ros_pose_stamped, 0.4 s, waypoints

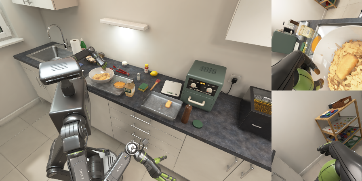R 486 -419 111, 90 -4 -43, -4 -100 0, 96, tips 15 -12 123, 21 106 124, 4 106 126, -13 107 121, -27 101 104. L 231 652 117, 35 17 -92, -45 89 -1, 5, tips 15 -31 124, 16 -58 124, 6 -44 68, -10 -41 61, -21 -40 55. Base. Camera 231 -704 911, 19 75 -63, 97 -24 1
right_pose: {position: {x: 0.4859, y: -0.4189, z: 0.1110}, orientation: {x: 0.845, y: -0.019, z: 0.535, w: 0.012}}
right_gripper: {position: 0.0960}
right_thumb: {thumb_x: 0.0153, thumb_y: -0.0124, thumb_z: 0.1230}
right_index: {index_x: 0.0209, index_y: 0.1062, index_z: 0.1240}
right_middle: {middle_x: 0.0039, middle_y: 0.1063, middle_z: 0.1255}
right_ring: {ring_x: -0.0126, ring_y: 0.1067, ring_z: 0.1215}
right_little: {little_x: -0.0273, little_y: 0.1012, little_z: 0.1039}
left_pose: {position: {x: 0.2310, y: 0.6518, z: 0.1173}, orientation: {x: -0.228, y: 0.953, z: 0.042, w: 0.194}}
left_gripper: {position: 0.0052}
left_thumb: {thumb_x: 0.0154, thumb_y: -0.0308, thumb_z: 0.1238}
left_index: {index_x: 0.0161, index_y: -0.0584, index_z: 0.1243}
left_middle: {middle_x: 0.0064, middle_y: -0.0437, middle_z: 0.0679}
left_ring: {ring_x: -0.0097, ring_y: -0.0412, ring_z: 0.0607}
left_little: {little_x: -0.0215, little_y: -0.0402, little_z: 0.0549}
base: {forward: 0.0000, left: 0.0000, turn_left: 0.000}

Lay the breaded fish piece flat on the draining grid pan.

right_pose: {position: {x: 0.4853, y: -0.4191, z: 0.1110}, orientation: {x: 0.845, y: -0.019, z: 0.535, w: 0.012}}
right_thumb: {thumb_x: 0.0151, thumb_y: -0.0130, thumb_z: 0.1232}
right_index: {index_x: 0.0209, index_y: 0.1064, index_z: 0.1241}
right_middle: {middle_x: 0.0038, middle_y: 0.1065, middle_z: 0.1255}
right_ring: {ring_x: -0.0125, ring_y: 0.1058, ring_z: 0.1215}
right_little: {little_x: -0.0282, little_y: 0.1043, little_z: 0.1020}
left_pose: {position: {x: 0.2045, y: 0.6385, z: 0.0890}, orientation: {x: -0.222, y: 0.924, z: 0.066, w: 0.305}}
left_gripper: {position: 0.0035}
left_thumb: {thumb_x: 0.0152, thumb_y: -0.0321, thumb_z: 0.1248}
left_index: {index_x: 0.0157, index_y: -0.0615, index_z: 0.1257}
left_middle: {middle_x: 0.0065, middle_y: -0.0437, middle_z: 0.0742}
left_ring: {ring_x: -0.0098, ring_y: -0.0397, ring_z: 0.0659}
left_little: {little_x: -0.0213, little_y: -0.0388, little_z: 0.0594}
base: {forward: -0.0001, left: 0.0001, turn_left: 0.000}
